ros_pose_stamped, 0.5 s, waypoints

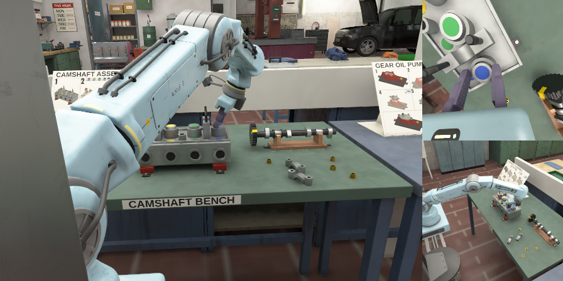R 705 -238 131, 14 39 -91, 94 -35 0, 36. Base. Camera -208 -170 395, 94 -4 -34, -5 -100 -2
pose: {position: {x: 0.7054, y: -0.2379, z: 0.1306}, orientation: {x: -0.803, y: -0.557, z: -0.173, w: 0.123}}
gripper: {position: 0.0360}
base: {forward: 0.0000, left: 0.0000, turn_left: 0.000}

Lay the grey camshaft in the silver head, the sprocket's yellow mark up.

pose: {position: {x: 0.7063, y: -0.2382, z: 0.1491}, orientation: {x: -0.803, y: -0.558, z: -0.168, w: 0.121}}
gripper: {position: 0.0364}
base: {forward: 0.0000, left: 0.0005, turn_left: 0.000}
